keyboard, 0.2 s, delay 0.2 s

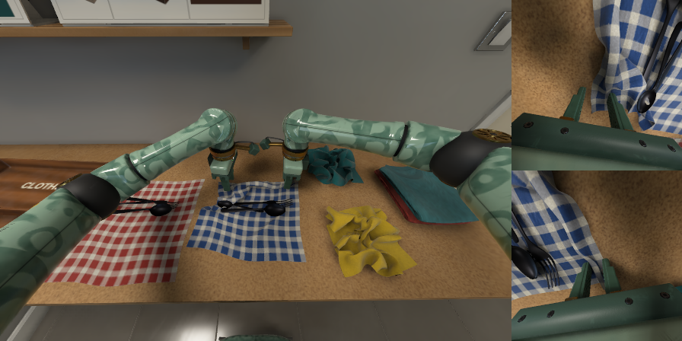R 104 429 365, -1 100 0, 13 0 99, 21. L -88 427 362, 0 100 0, -15 0 -99, 38. Base. Head 0 46. Camera 1265, 0 72 70, 100 0 0

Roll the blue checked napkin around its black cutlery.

R> w2 x7
